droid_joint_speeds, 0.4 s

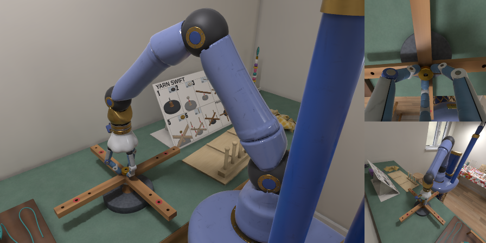R joints -24 26 -3 108 3 46 140, 469 164 927, 0 1 -100, -52 -85 -1, 27, tips 0 -20 145, 19 11 146, -19 11 146. Torso joints 530. Base. Camera -168 472 1471, 67 -58 -47, -65 -76 1

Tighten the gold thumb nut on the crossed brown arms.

[0.07, 0.00, 0.09, -0.01, -0.06, 0.02, -0.35, 0.77, 0.000, -0.017, 0.005, 0.019, 0.011, 0.006, -0.016, 0.008, 0.006, 0.000, 0.000, 0.000, 0.000]
